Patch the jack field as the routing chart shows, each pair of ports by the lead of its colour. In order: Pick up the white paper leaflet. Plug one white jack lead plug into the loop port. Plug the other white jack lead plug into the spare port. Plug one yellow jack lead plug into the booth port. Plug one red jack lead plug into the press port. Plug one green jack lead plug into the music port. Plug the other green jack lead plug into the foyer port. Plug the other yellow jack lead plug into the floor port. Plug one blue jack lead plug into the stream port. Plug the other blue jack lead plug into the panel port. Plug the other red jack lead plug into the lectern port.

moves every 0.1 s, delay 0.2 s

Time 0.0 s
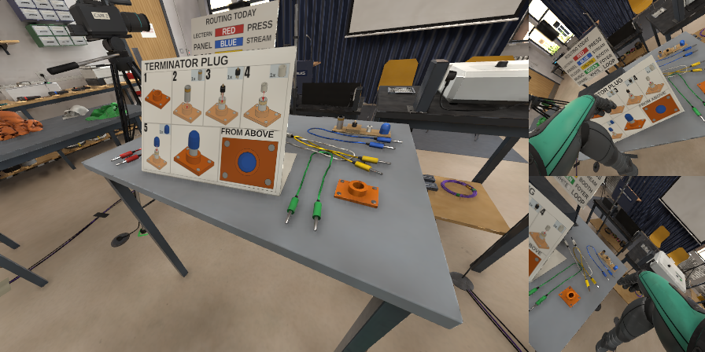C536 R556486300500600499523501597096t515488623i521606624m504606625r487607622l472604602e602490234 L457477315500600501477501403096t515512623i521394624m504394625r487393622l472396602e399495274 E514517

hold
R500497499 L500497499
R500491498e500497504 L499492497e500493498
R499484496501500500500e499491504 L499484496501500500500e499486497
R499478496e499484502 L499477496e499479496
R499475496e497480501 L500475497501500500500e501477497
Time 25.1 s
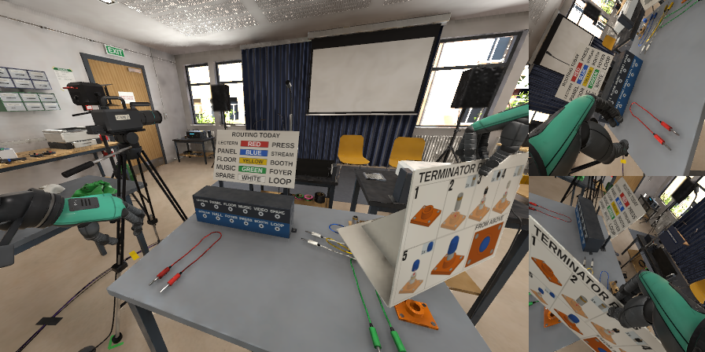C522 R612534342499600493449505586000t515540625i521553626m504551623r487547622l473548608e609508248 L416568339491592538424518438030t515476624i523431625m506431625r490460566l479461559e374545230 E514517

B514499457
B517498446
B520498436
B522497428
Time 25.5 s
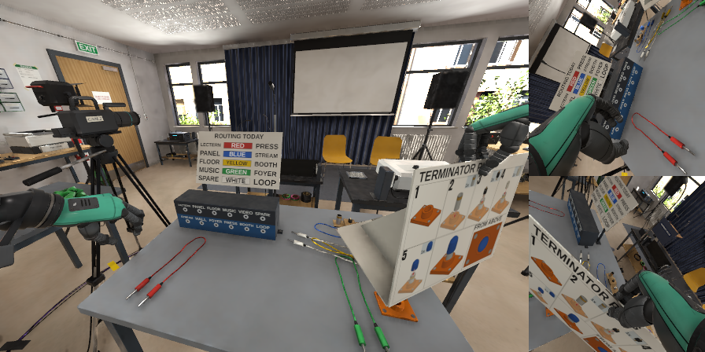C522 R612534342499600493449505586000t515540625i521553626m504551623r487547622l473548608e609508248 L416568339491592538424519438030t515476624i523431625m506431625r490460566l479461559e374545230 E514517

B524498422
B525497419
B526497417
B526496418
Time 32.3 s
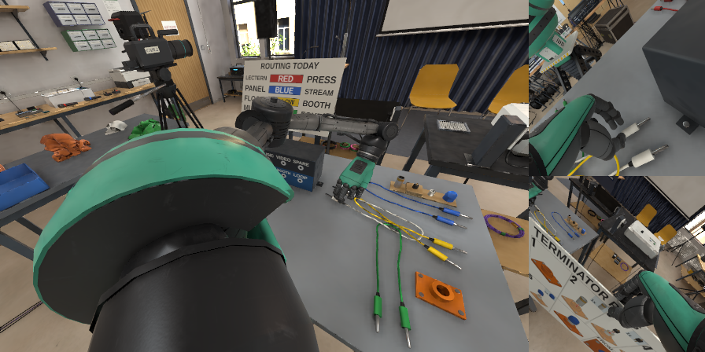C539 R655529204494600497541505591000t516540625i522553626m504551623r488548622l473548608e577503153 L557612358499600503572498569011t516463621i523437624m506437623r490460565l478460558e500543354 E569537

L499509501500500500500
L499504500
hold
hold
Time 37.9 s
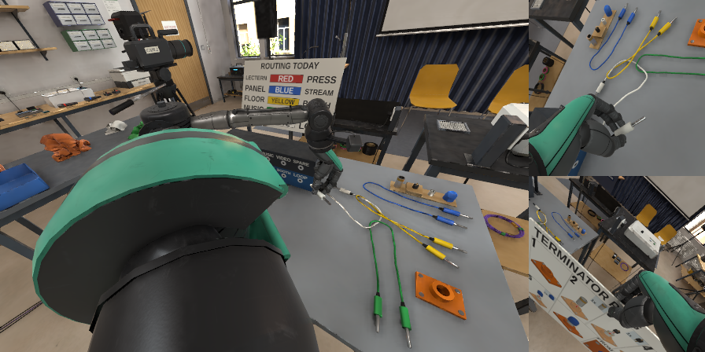C539 R655529204494600497541505591000t515540625i521553626m504551623r488548622l473548608e577503153 L532593348467591474423458451009t514466625i524441625m506441625r490457556l478458551e443538348 E569537

L486502504499463501500e487502492
L486503504498463501500e490500493
L485504504498462501500e489501492
L486503505498462501500e490500493
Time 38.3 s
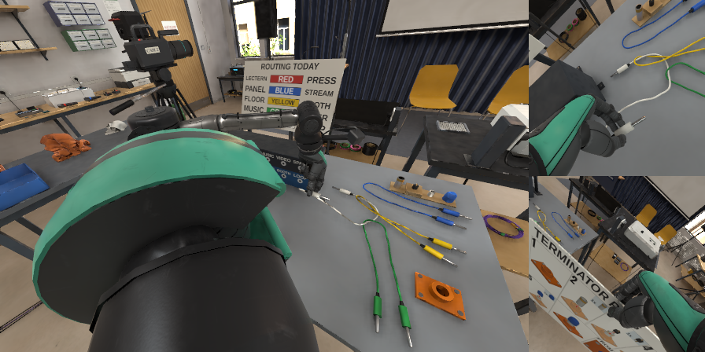C539 R656529204493600497541505591000t515540625i521553626m504551623r488548622l473548608e577503153 L527594349484590458459456420009t514466625i524441625m506441625r490457556l478458551e438539345 E569537

L485506505498463501500e489502492
L485505506498463500500
L484507506498462501500
L485505506499462500500
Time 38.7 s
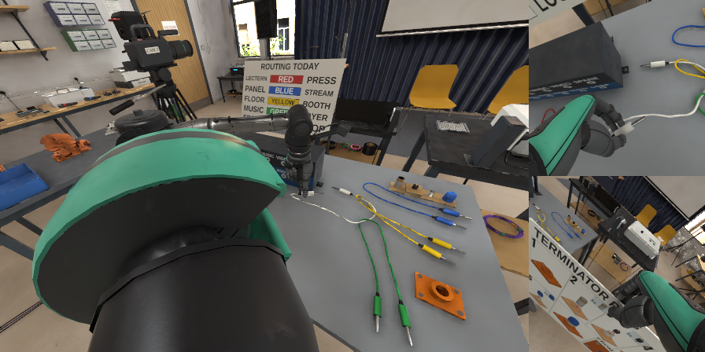C539 R655529204493600497541505591000t515540625i521553626m504551623r488548622l473548608e577503153 L522596351508588453504453412009t514466625i524441625m506441625r490457556l478458551e433538341 E569537

L484507505500463501500
L484509505502464502500e494502495
L485509505505466504500
L488509505507469506500
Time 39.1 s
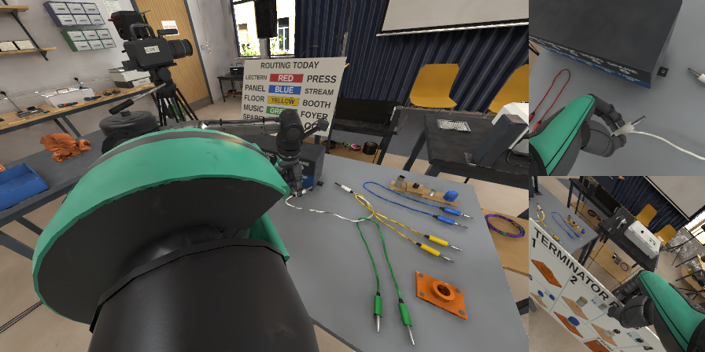C539 R655528204494600497541505591000t515540625i521553626m504551623r488548622l473548608e577503153 L516599354530588463548453426009t514466625i524441625m506441625r490457556l478458551e430538338 E569537

L490511504507474509500
L493511504507479510500
L496513505507486510500
L500516505506493509500
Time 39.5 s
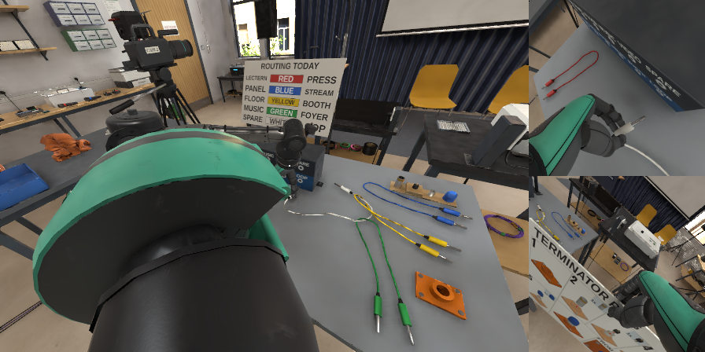C539 R655529204494600497541505591000t515540625i521553626m504551623r488548622l473548608e577503153 L512603356531594484577465446009t514466625i524441625m506441625r490457556l478458551e433538342 E569537

L501514504504497507500
hold
hold
hold
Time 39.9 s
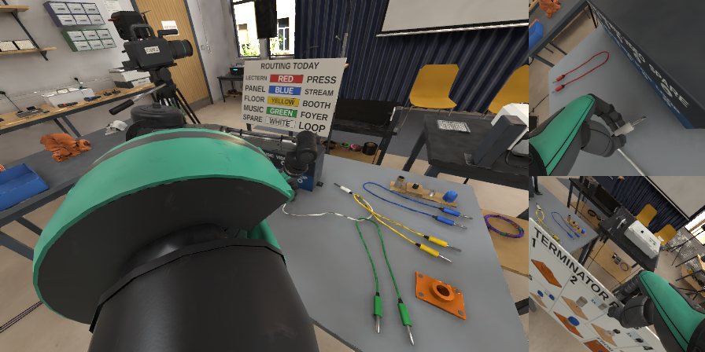C539 R655529204494600497541505591000t515540625i521553626m504551623r488548622l473548608e577503153 L512609358523597492583476450009t514466625i524441625m506441625r490457556l478458551e440537346 E569537

hold
L500500500
L501500502t504479492i498511496
L503500506
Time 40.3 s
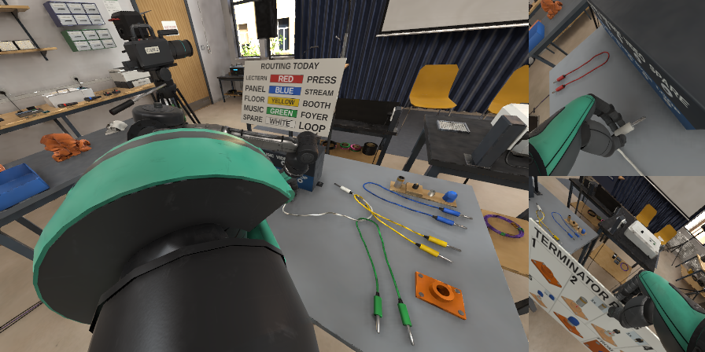C539 R655529204494600497541505591000t515540625i521553626m504551623r488548622l473548608e577503153 L512609358523597492583476450009t514466625i524441625m506441625r490457556l478458551e440537346 E569537

L505500511500501500500
L506501516
L507501517501501500500
L507500516501501499500
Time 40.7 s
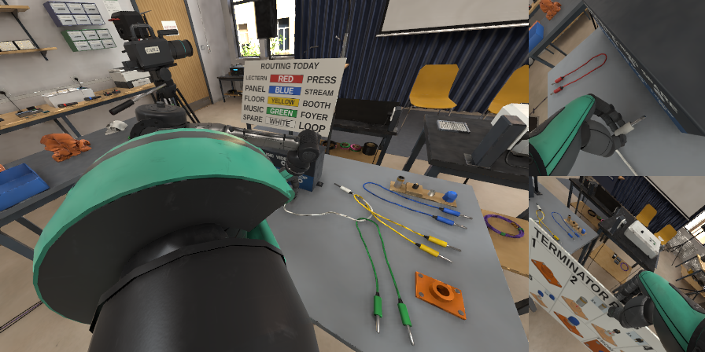C539 R655529205494600497541505591000t515540625i521553626m504551623r488548622l473548608e577503153 L514609362523597491583476449009t515466625i524441625m506441625r490457556l478458551e442537348 E569537

L506500513
L505500510
L504499507
L504499506
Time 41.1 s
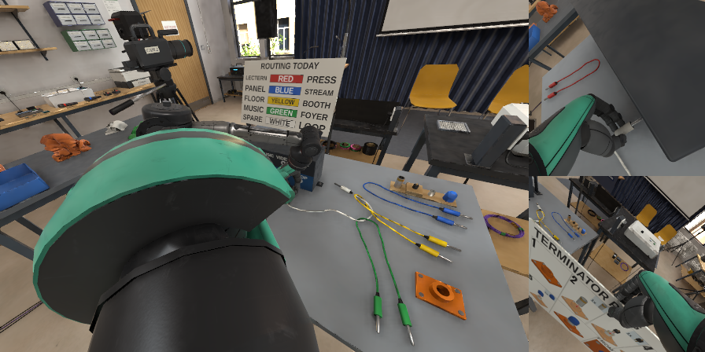C539 R655529205494600497541505591000t515540625i521553626m504551623r488548622l473548608e577503153 L517609368523597492582476449009t515466625i524441625m506441625r490457556l478458551e444538349 E569537

L502500505
Rt498533482m501490494r500497499 L501500503
hold
hold
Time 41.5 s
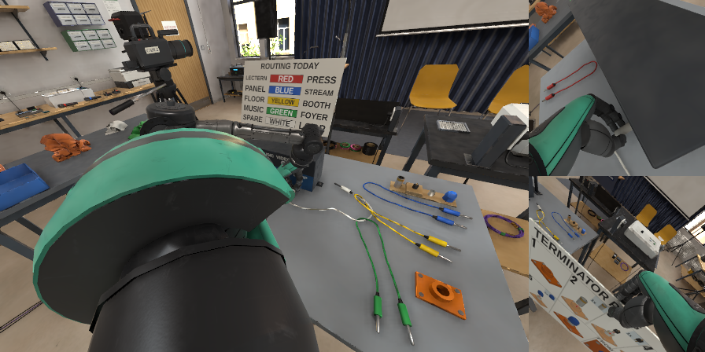C539 R655529204494600497541505591000t515540625i521553626m505551623r487548622l473548608e577503153 L518609369523597492582476448009t515466625i524442625m506441625r490457556l478458551e446538350 E569537

hold
hold
hold
L499500501
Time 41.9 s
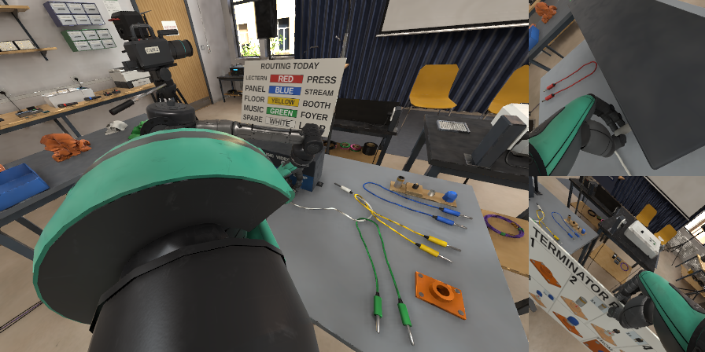C539 R655529204494600497541505591000t515540625i521553626m506551623r487548622l473548608e577503153 L518609369523597492582476448009t515466625i524442625m506441625r490457556l478458551e446538350 E569537

hold
hold
L499500500
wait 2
L501500502
L502500504500499500500
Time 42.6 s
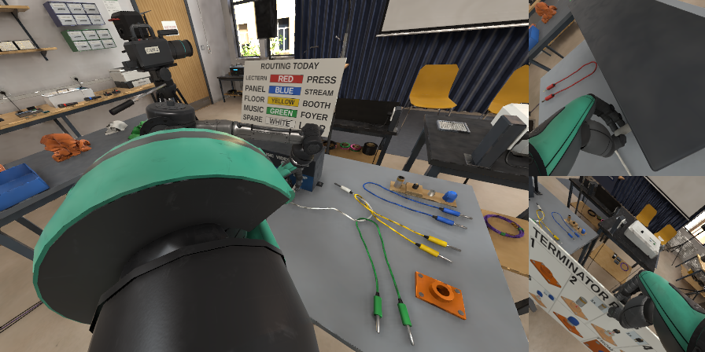C539 R655529204494600497541505591000t515540625i521553626m506551623r487548622l473548608e577503153 L518609370523597492582476448009t515466625i524442625m506441625r490457556l478458551e446538350 E569537

L503499506
L504499507500498500500
L505499508
L506500508
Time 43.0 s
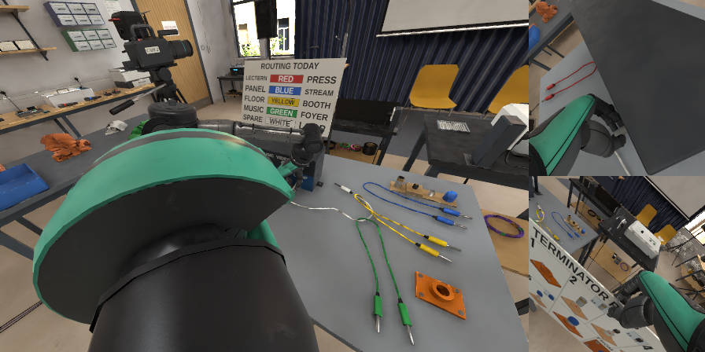C539 R655529205494600497541505591000t515540625i521553626m506551623r487548622l473548608e577503153 L519609371523597492583476449009t513466624i524442625m506441625r490457556l478458551e447538350 E569537

hold
L502500504
hold
hold
